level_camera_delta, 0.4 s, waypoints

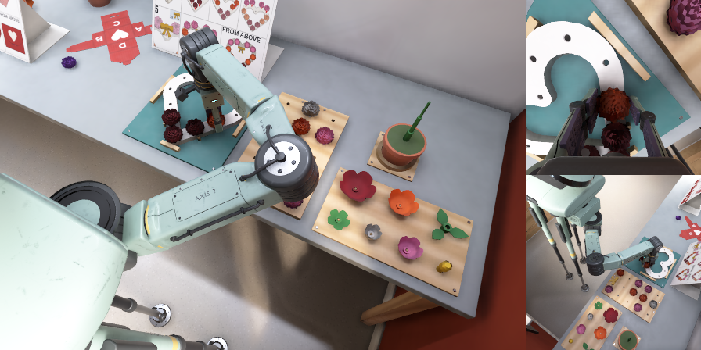R -142 727 588, 0 100 0, 31 0 -95, 49. Base. Camera 1590, -1 87 49, 100 1 0

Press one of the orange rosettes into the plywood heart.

R499497501500500500493 B500500500
